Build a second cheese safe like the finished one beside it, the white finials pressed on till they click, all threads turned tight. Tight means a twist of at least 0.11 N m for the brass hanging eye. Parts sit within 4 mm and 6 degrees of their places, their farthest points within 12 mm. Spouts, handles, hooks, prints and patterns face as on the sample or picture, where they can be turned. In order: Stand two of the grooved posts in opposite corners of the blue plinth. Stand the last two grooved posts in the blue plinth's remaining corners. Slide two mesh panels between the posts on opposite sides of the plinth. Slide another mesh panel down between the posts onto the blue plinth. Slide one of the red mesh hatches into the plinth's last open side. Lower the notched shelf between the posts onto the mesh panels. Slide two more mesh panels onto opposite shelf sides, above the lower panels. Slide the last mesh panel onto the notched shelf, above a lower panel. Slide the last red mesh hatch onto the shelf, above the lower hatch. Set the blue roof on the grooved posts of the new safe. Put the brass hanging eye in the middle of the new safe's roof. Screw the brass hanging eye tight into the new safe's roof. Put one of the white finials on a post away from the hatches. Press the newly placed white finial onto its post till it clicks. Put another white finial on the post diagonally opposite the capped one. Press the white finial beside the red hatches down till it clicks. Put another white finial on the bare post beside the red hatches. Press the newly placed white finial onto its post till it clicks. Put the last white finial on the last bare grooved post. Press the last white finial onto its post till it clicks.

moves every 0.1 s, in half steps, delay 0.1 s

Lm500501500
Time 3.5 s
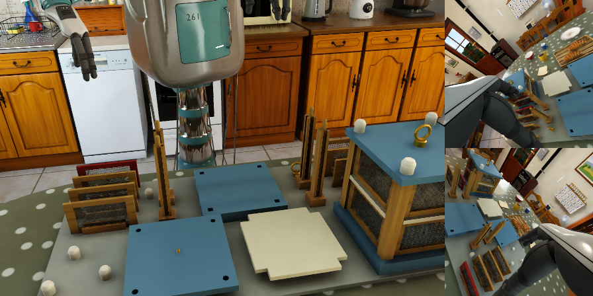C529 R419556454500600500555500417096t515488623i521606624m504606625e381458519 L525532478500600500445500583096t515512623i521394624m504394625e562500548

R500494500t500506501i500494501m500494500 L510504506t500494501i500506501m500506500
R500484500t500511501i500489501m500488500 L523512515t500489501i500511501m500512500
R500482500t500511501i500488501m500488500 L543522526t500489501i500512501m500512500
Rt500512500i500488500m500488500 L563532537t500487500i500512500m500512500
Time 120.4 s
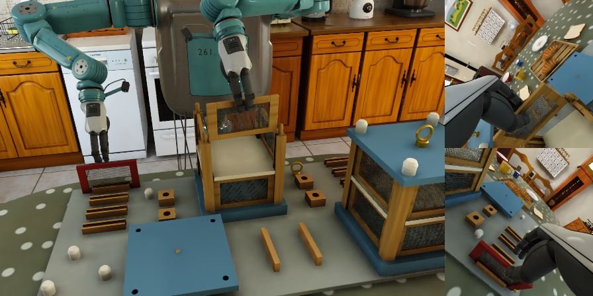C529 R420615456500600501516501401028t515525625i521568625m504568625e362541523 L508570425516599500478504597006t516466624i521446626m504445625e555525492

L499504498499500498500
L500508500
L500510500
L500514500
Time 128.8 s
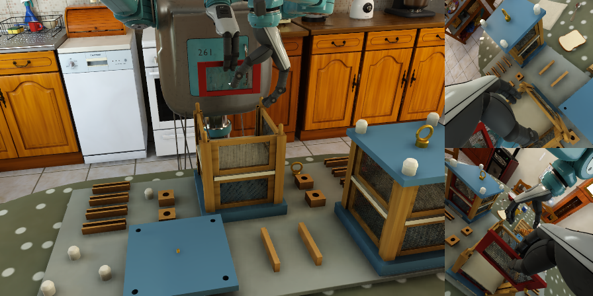C529 R503560468500600500516500401004t515538625i521558625m504557626e427506479 L515565432445583491418444486070t515496625i521411626m504411626e559525492

hold
R505506501501492509500
R509512504499484514500
R508516502500488512500
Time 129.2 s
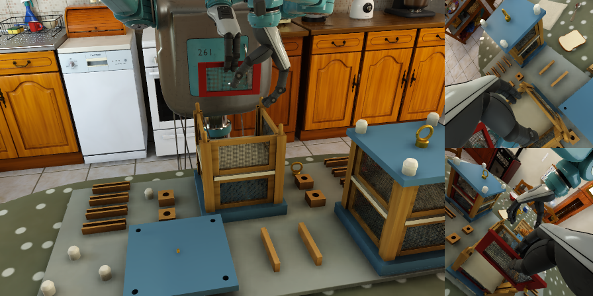C529 R504561468497600500520501402004t515538625i521558625m504557626e428506479 L515565432445583491418444486070t515496625i521411626m504411626e559525492

R503516501
R500514500
R503512501
R500510500500500496500
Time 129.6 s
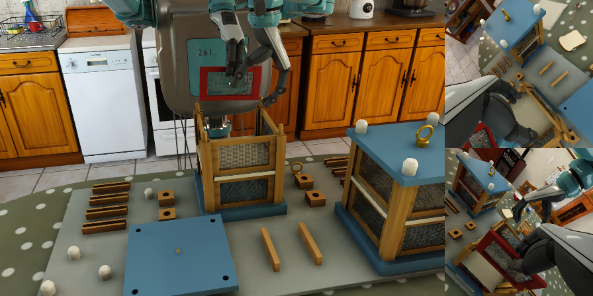C529 R505564468493600500523502403004t515538625i521558625m504557626e430507478 L515565432445583491418444486070t515496625i521411626m504411626e559525492

R496510500500500493500
R490518499501500490500
R490526499502500492500
R495520499501500495500
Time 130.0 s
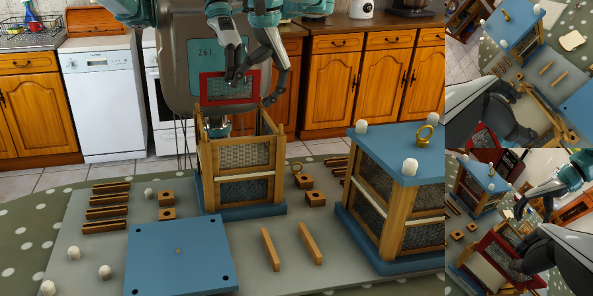C529 R504568468498600500524501403004t515538625i521558625m504557626e428510477 L515565432445583491418444486070t515496625i521411626m504411626e559525492

hold
hold
hold
R500500500498500501500
R501502502
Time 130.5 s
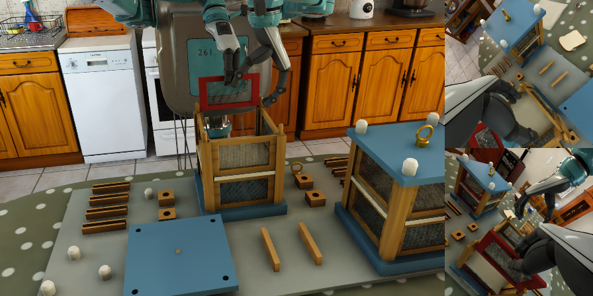C529 R503569468500600501524501403004t515538625i521558625m504557626e426512476 L515565432445583491418444486070t515496625i521411626m504411626e559525492

R501504502498500501500
R500508500
R500514500
R500516500e502502499
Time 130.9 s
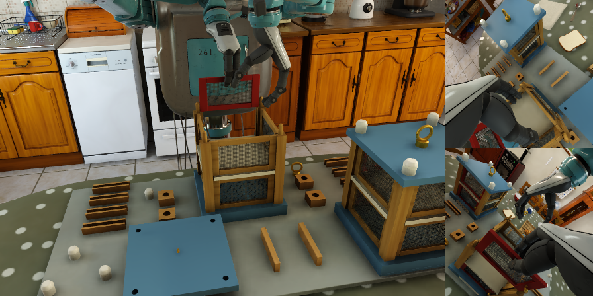C529 R503571468499600500524500403004t515538625i521558625m504557626e427512476 L515565432445583491418444486070t515496625i521411626m504411626e559525492

R500510500
hold
hold
hold
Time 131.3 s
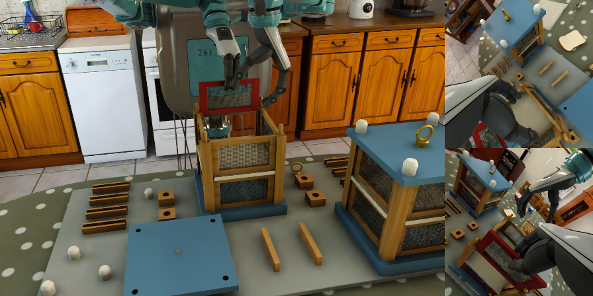C529 R503573468499600500524500403004t515538625i521558625m504557626e427512476 L515565432445583491418444486070t515496625i521411626m504411626e559525492

R500516500
R500534500
R501550502
R499558503499502498500
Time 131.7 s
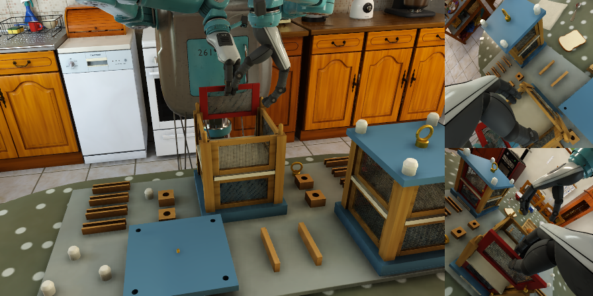C529 R503577468499600500524500403004t515538625i521558625m504557626e427514475 L515565432445583491418444486070t515496625i521411626m504411626e559525492

R499560503
R499558503e509528492
R499546503
R499532503
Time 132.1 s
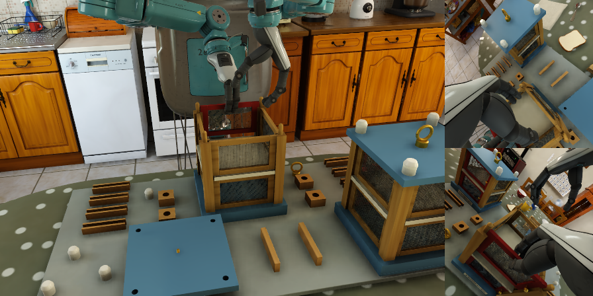C529 R503590468500600499523499403004t515538625i521558625m504557626e430522473 L515565432445583491418444486070t515496625i521411626m504411626e559524493

hold
R500504500
R500500500
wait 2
R501500497
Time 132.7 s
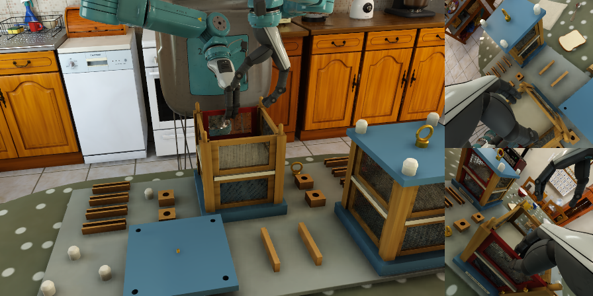C529 R503593468500600499523499403004t515538625i521558625m504557626e430523473 L515565432445583491418444486070t515496625i521411626m504411626e559525493

hold
R501500497
hold
hold
hold
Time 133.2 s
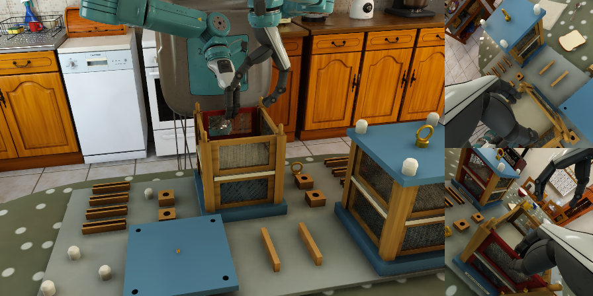C529 R503593468500600499523499403004t515538625i521558625m504557626e430523473 L515565432445583491418444486070t515496625i521411626m504411626e559525493

R501500497
R500500496
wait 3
Rt500503499i500499500m500499500
Rt499500500i500499500m500499500
R500496500t500499500i500501500m500501500
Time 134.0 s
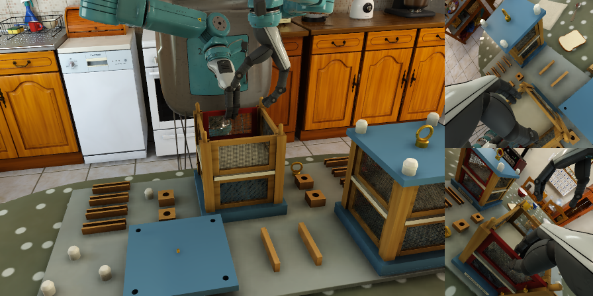C529 R503593468500600499523499403005t515537625i521558625m504557626e430524473 L515565432445583491418444486070t515496625i521411626m504411626e559525493

R500492500t500498500i500502500m500502500
R500482500t500498500i500503500m500503500
R500470500t500497500i500503500m500503500
R500458500t500491500i500508500m500508500
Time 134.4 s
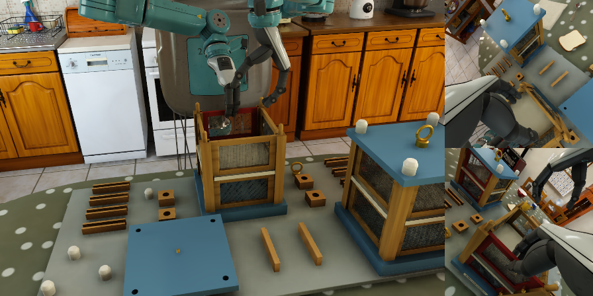C529 R503589467500600499523499403010t515535625i521561625m504560626e429522473 L515565432445583491418444486070t515496625i521411626m504411626e559525493

R499452498503502501500t500487499i500513500m500512499
R485446495507516500500t500483499i500517500m500516499e487466510 Le499500498
R470442488513530502500t500482499i500519500m500518500e479464512
R454442476517546502500t500482500i500519500m500518500e475470512
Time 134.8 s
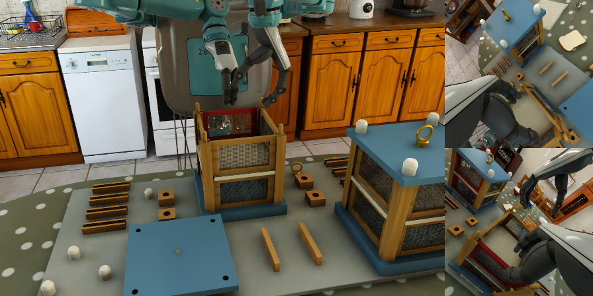C529 R501579467500600503515503401038t515521625i521575626m504573625e428517474 L515566432445583491418444486070t515496625i521411626m504411626e559525493

R446444467523558500500t500486500m500513500e472476512
R443454459526564496500i500506500m500508500
R445468454525566495500
R446480448524566493500i500499500
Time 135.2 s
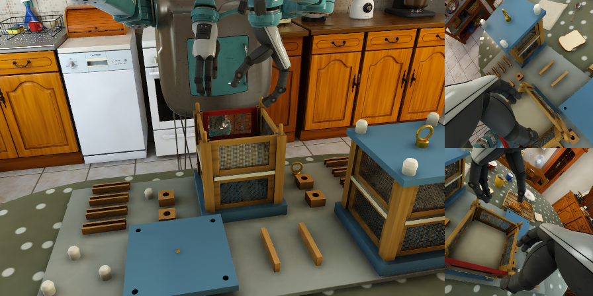C529 R490568460506598519473520406069t515505625i521590626m504589625e421512477 L515565432445583491418444486070t515496625i521411626m504411626e559525493

R448488447524564490500
R451496445522564487500
R452500442519564484500
R455504439515566482500e473512505
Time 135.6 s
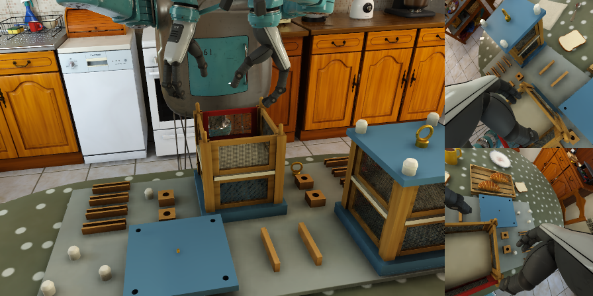C529 R480566449527592528436539433070t515504624i521589626m504589625e416515477 L515565432445583491418444486070t515496625i521411626m504411626e559525493

R457506435514564480500
R464504426510562478500
R472504424507558480500
R486498436504542486500
